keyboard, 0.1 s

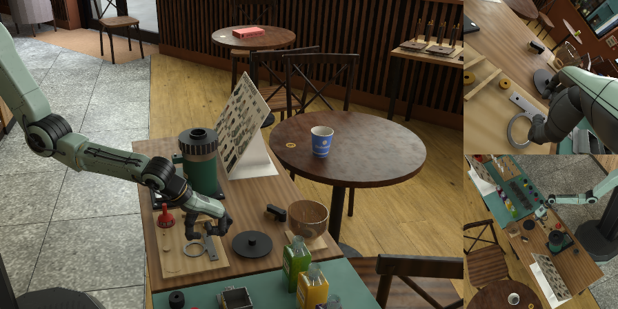R -73 834 1010, 3 99 -12, 97 0 25, 24, tips 22 25 129, 23 84 130, 8 52 89, -14 48 79. Base. Camera 1680, 0 49 87, 100 1 0

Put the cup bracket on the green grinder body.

> middle 0 0 1
